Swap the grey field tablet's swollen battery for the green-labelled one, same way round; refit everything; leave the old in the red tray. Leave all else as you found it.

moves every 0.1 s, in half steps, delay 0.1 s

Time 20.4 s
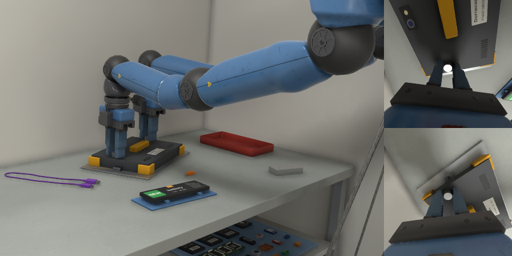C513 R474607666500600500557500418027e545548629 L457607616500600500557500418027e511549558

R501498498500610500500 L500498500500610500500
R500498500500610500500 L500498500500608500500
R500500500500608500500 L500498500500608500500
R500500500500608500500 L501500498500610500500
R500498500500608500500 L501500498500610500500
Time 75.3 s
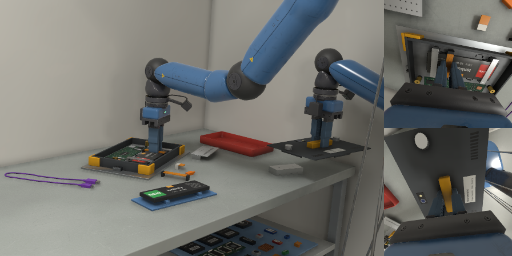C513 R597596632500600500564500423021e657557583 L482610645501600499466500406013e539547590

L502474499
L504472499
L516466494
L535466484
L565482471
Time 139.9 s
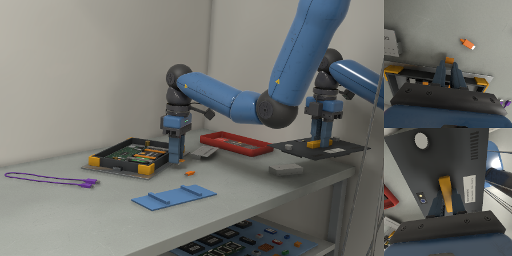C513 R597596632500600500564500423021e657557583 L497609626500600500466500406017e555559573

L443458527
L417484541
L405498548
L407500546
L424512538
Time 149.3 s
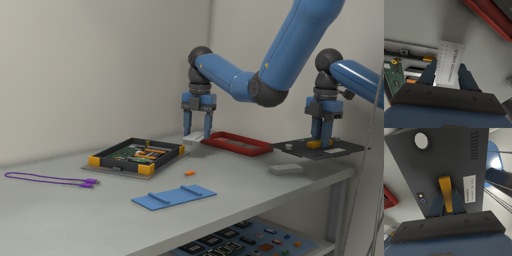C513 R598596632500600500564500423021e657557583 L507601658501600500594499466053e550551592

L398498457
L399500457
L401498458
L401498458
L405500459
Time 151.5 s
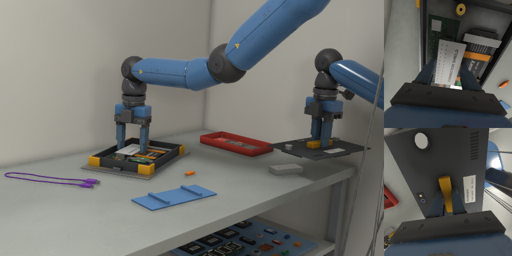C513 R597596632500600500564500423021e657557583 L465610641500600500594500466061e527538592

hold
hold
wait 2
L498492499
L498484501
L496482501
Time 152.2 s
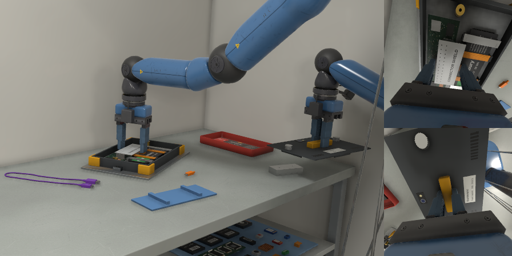C513 R597596632500600500564500423021e657557583 L465609642500600500594500466061e527538592

L498486501
L498490499
hold
hold
L500500500500500500463
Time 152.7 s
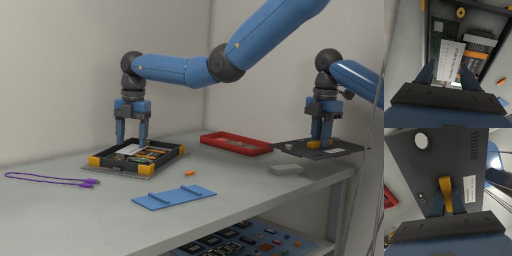C513 R597596632500600500564500423021e657557583 L464606642500600500594500466061e526537592

hold
hold
hold
hold
hold
L501500498
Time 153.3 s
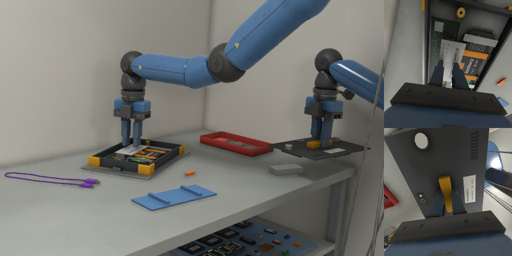C513 R597596632500600500564500423021e657557583 L464606642500600500594500466024e526537593

L501506498
L502512501
L502512501
L500510500
hold
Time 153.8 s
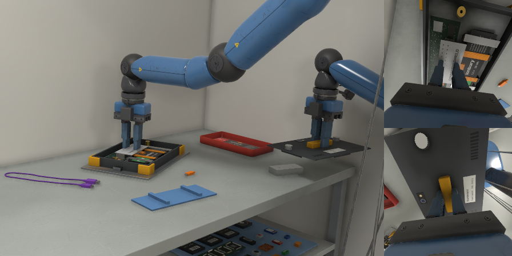C513 R597596632500600500564500423021e657557583 L465608642500600500594500466024e526537593

L501504498
hold
hold
L501512498
L501520498
L501528498
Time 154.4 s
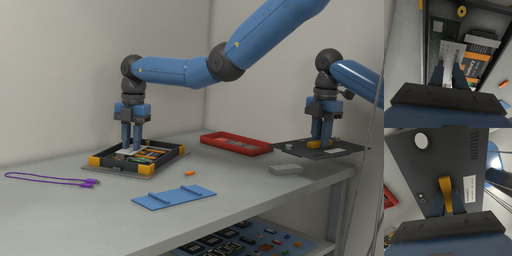C513 R598596632500600500564500423021e657557583 L464608642500600500594500466024e526537593

L501534498
L501534498
hold
hold
L501526498
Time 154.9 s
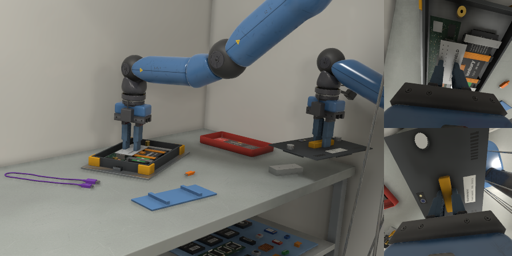C513 R598595632500600500564501423021e657557583 L465609642500600500594501466024e525536593

L501518498
L501512498
L501508498
L501504498
L499500498500500500503
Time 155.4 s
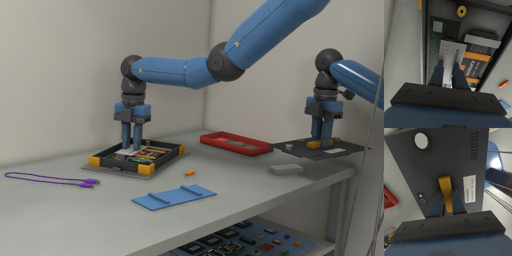C513 R598596632500600500564500423021e657557583 L465609642500600500594500466024e526537593

L499490498
L500480500
L502466501
L502456499
L501462498
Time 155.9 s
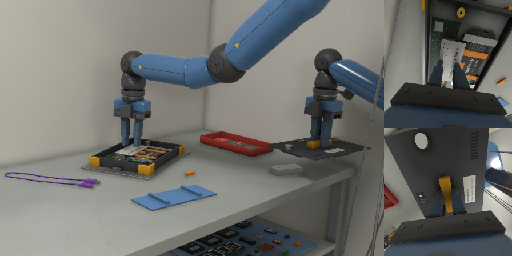C513 R597596632500600500564500423021e657557583 L464605642500600500594500466027e527538592

L500478500
L500490500
hold
L500500500
hold
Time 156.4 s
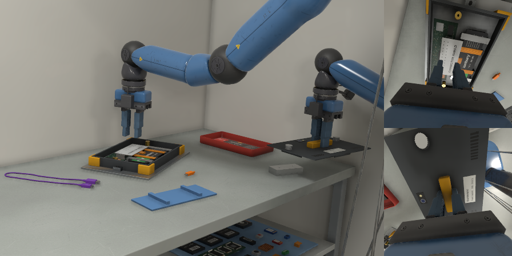C513 R597596632500600500564500423021e657557583 L465599642500600500594500466027e527538592

hold
B500501505
B501502513
B502503524
B502504533
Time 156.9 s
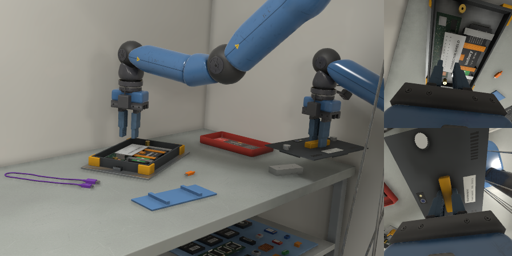C513 R595596632500600500566500425021e656557583 L462599638500600500595500468027e526538590

B502506542
B503507549
B503507556
B503508563
B504509569
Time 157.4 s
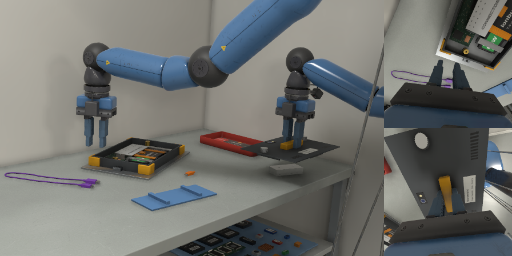C513 R571596623500600500580500440021e641557589 L440599601500600500599500488027e512538567

B505510574
B504510577
B504510578
B504511579
B505511580
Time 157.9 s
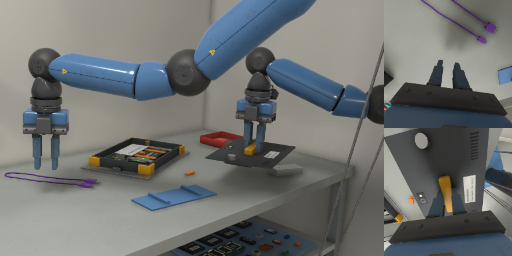C513 R545596605500600500593500463021e624557590 L424599550500600500599500515027e504538540

B504510579
B504509576
B504510572
B504509568
B503508562
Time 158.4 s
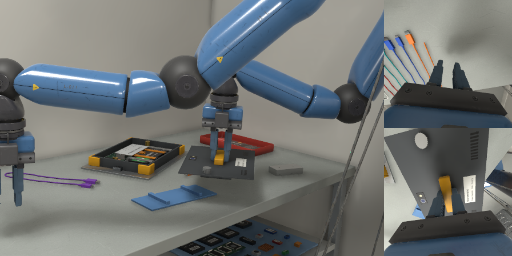C513 R522596576500600500600500494021e599557586 L424599486500600500589500545027e503538497

B503507555
B503507547
B503505539
B502504530
B501502522
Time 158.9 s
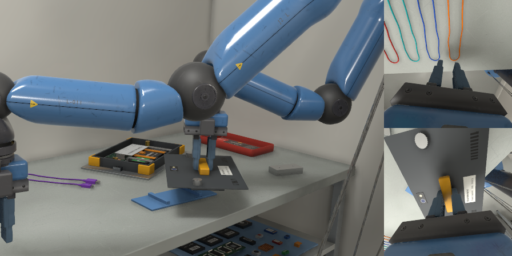C513 R513596558500600500599500511021e587557580 L432599452500600500580500559027e508538477

B501501512
hold
hold
hold
hold
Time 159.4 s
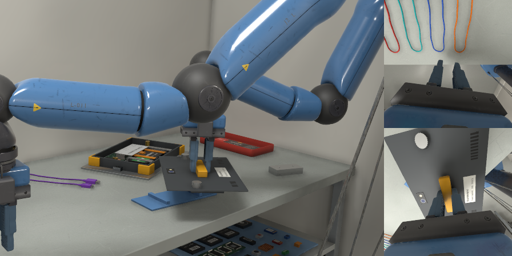C513 R513596556500600500599500513021e586557580 L434599449500600500579500561027e509538475

hold
R496496509500502500500 L501496511
R488494524500504500500 L501492529500502500500
R477490548500508500500 L500486556500504500500
R468486568500510500500 L503480577500506500500
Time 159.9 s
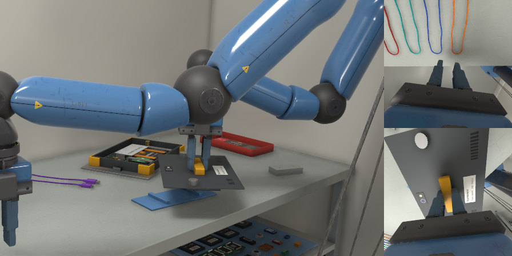C513 R510595561500600500600500510021e584557581 L434598455500600500580500560027e510540478

R460482581500512500500 L503478594500508500500
R455478587500516500500 L503476602500508500500
R454476589500516500500 L502476604500508500500
R455472587502514501500 L503476602501508498500
R457468588501514502500 L501474601501508498500
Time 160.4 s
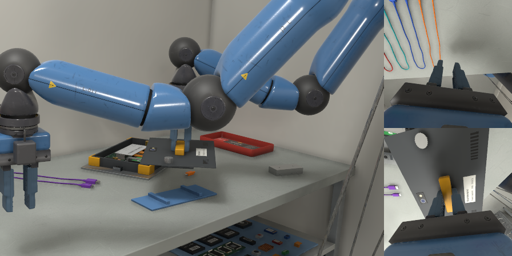C513 R498589585500600500600500497021e575552589 L434591482500600500584500554027e513544490

R457466586501514502500 L503474602502508501500
R457462586500514500500 L503474602502508501500
R458458584500514500500 L503474602500508500500
R458456582500514500500 L503474602500508500500
R459454580502514501500 L503474602500508500500
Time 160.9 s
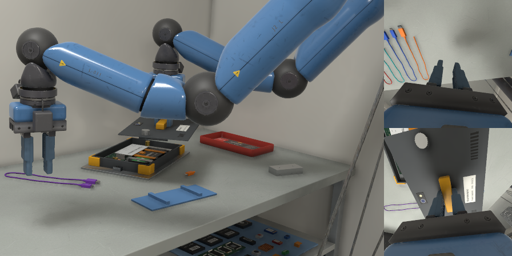C513 R486579608500600500599500483021e562543599 L435584510500600500588500547027e512544502

R459450580502514501500 L501472601502508501500
R461448579500514500500 L501472599502508499500
R461444577499512502500 L503472600501508498500
R462444575501512502500 L503468602500508500500
R466450568502512501500 L501466601500506500500
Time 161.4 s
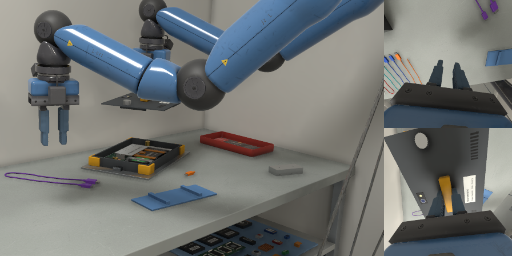C513 R476567628500600500596500472021e552531608 L435578535501600500591500541027e510540512

R473458557500510500500 L501466599502506501500
R482470539500506500500 L503466600502508501500
R490482522 L504464598500508500500
R496492507 L502462598500508500500
L502462598502508501500
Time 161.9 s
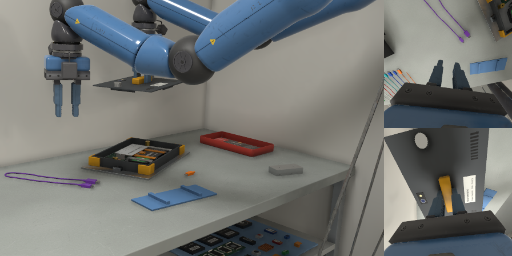C513 R471559639500600500594500466021e545517616 L436567566500600499594500534027e504527530

L502462596502508501500
L502460596502508501500
L502464587500506500500
L502470573500506500500
L502478548
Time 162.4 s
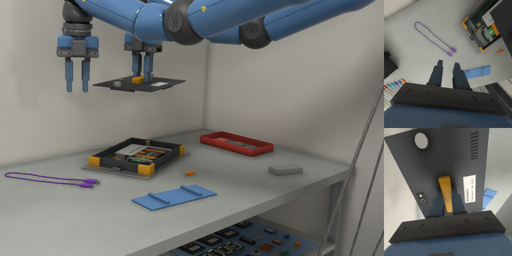C513 R471559639500600500594500466021e545517615 L436558590501600500596499527027e501508545

R501496498 L501486527
L501494511
hold
L501500498
hold
